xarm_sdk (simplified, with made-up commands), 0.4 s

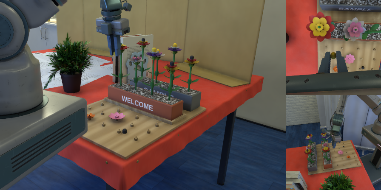R 558 15 225, 17 -2 -99, -14 -99 0, 14. Base. Camera -351 -485 442, 86 37 -34, 40 -91 4
arm.set_servo_cartesian([558.4, 15.2, 224.6, -179.8, -9.6, -7.8])
arm.set_gripper_position(104)
base.move(0.0, 0.0, 0.0)

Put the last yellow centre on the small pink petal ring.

arm.set_servo_cartesian([603.2, -46.1, 228.7, -179.7, -9.4, -15.3])
arm.set_gripper_position(85)
base.move(0.1, 0.0, 0.0)
